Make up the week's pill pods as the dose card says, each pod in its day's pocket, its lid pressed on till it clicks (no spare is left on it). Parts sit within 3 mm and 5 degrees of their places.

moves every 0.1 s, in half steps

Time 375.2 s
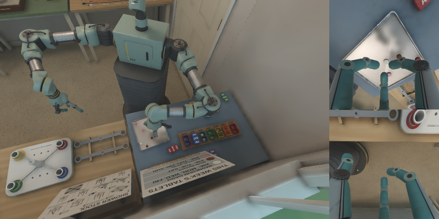C562 R367715362500600500402500522062t500415646i513508647m486508647e339646426 L498725335500600500520500402024t500520632i517490632m483490632e570660345

L377534513499490502500
L411542509
L448538506499496502500
L477528504
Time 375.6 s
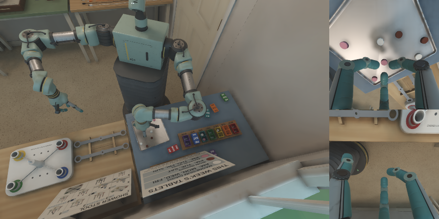C562 R367714362500600500402500522062t500415646i513508647m486508647e339646426 L483732336500600500524500403024t500520632i517490632m483490632e554666340

hold
hold
hold
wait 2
L502498501
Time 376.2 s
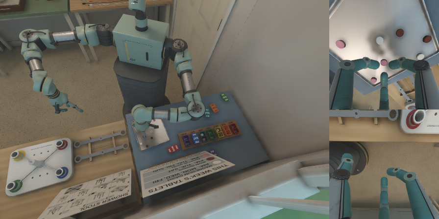C562 R367714362500600500402500522062t500415646i513508647m486508647e339646426 L483733336500600500524500403024t500520632i517490632m483490632e553667340

hold
L504498500
hold
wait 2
L501506503
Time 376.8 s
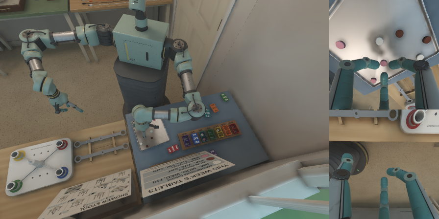C562 R367714362500600500402500522062t500415646i513508647m486508647e339646426 L483733336500600500524500403024t500520632i517490632m483490632e553667340

L501514503
L501522503
L502524501
L504522501
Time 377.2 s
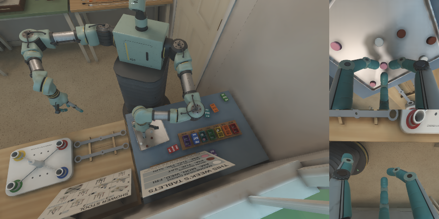C562 R367714362500600500402500522062t500415646i513508647m486508647e339646426 L483736336500600500524500403024t500520632i517490632m483490632e553669340

L503518503
hold
L502504501
hold
Li500499501
Lt500501501
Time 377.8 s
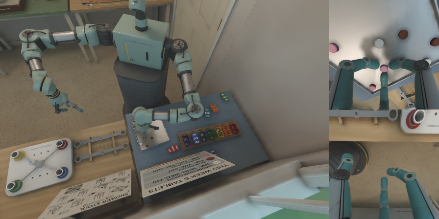C562 R367714362500600500402500522062t500415646i513508647m486508647e339646426 L483739336500600500524500403023t500520632i517490632m483490632e553671341

Lm500499501
Lt500496501i496502501m504502501
hold
Lt500496500i496502500
Lt500496500i496502500m504503500
Lt500496500i499500500m500501500
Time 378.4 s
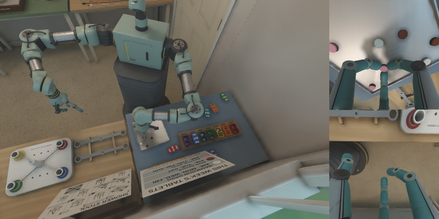C562 R367714362500600500402500522062t500415646i513508647m486508647e339646426 L483738336500600500524500403014t500515633i514492633m487492633e553671341

Lt500499499i497502498m503502498
Lt500497497i493504495m507504495
Lt500494495i489507492m511506492
Lm511506492
hold
Lm510505493
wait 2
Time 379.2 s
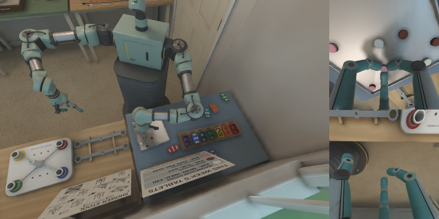C562 R367714362500600500402500522062t500415646i513508647m486508647e339646426 L483739336500600500524500403012t500514631i512493631m488493631e553671341

L502490501
L504478501
L513452499500498500500
L530432494500496500500
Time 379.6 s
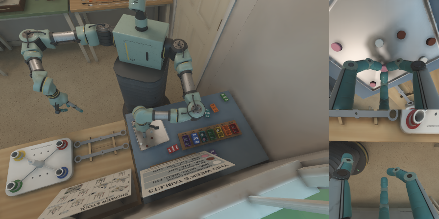C562 R367714362500600500402500522062t500415646i513508647m486508647e339646426 L484735335500600500525500403012t500514631i512493631m488493631e553669340

L562430483500494500500
L597442471500490500500
L633464461500486500500
L657480453500484500500
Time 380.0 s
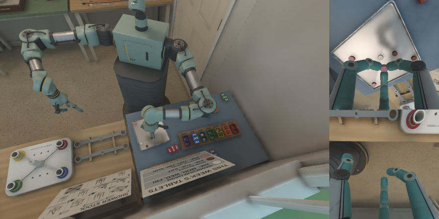C562 R367714362500600500402500522062t500415646i513508647m486508647e339646426 L499726331500600500530500405012t500514631i512493631m488493631e565662343

L669492449500482500500
L674496449500482500500
L674496449500482500500
L674498449501482498500
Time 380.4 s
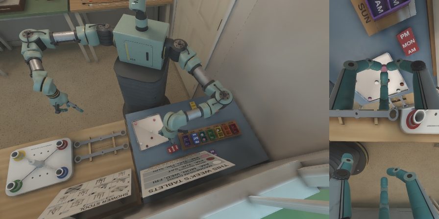C562 R368714362500600500402500522062t500415646i513508647m486508647e339646426 L526726322499600500539500408012t500514631i512493631m488493631e586659354

L667498450501482498500
L655498454501484498500
L625500464500486500500
L592502473
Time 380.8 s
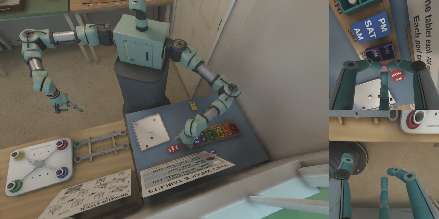C562 R368714362500600500402500522062t500415646i513508647m486508647e339646426 L550726315500600501547501412012t500514631i512493631m488493631e598657364

L555502485498494499500
L526502493
hold
hold
L501498503
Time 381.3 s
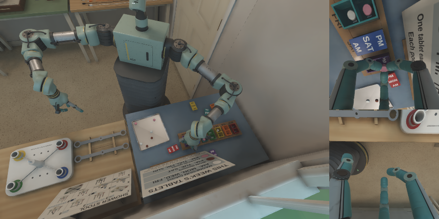C562 R368714362500600500402500522062t500415646i513508647m486508647e339646426 L555727314500600500549500413012t500514631i512493631m488493631e600657367

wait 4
L499496504
hold
hold
L499498502
L499498502
hold
hold
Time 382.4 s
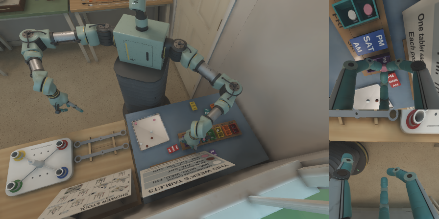C562 R368714362500600500402500522062t500415646i513508647m486508647e339646426 L555727314500600500549500413012t500514631i512493631m488493631e600657367

L499500502
L499504502
L499510502
L499512502
L501514503
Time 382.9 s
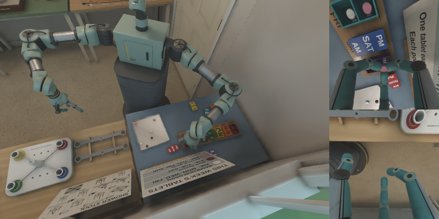C562 R368714362500600500402500522062t500415646i513508647m486508647e339646426 L554728314500600500549500413012t500514631i512493631m488493631e600658367

L501510503
L501506503
hold
hold
